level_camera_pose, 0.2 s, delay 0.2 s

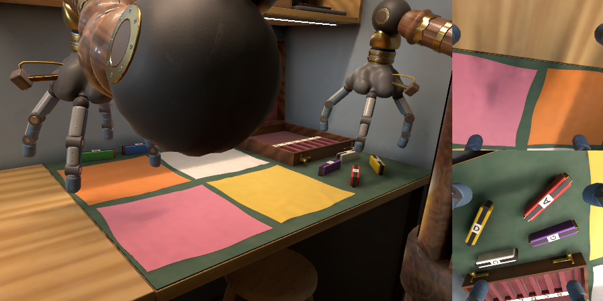R 356 207 905, -5 99 13, -92 -10 38, 171, tips 0 -95 179, 95 0 179, 0 95 179, -95 0 179. L -233 195 625, -8 99 11, -99 -8 -7, 195, tips 0 110 179, 110 0 179, 0 -110 179, -110 0 179. Base. Camera 324, 1 28 96, 100 -3 0
R589552476495599513408490538171t500500500i500500500m500500500r500500500 L442549406492599511401492493195t500500500i500500500m500500500r500500500 B500500500

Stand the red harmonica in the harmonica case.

R588553475496599514412490546158t500506500i492500500m500492500r508500500
